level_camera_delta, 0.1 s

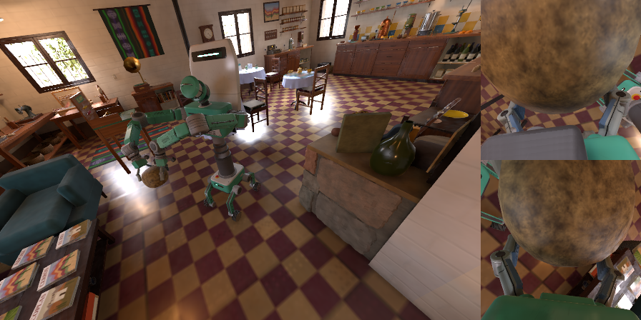R -742 659 826, 35 88 -33, -37 -20 -91, 114. L -621 659 815, -13 97 -22, -19 19 96, 114. Base. Camera 1136, -9 60 80, 99 15 0

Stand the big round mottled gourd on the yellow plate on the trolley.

R511500499499497500494 L493498503501502500495 B439514515
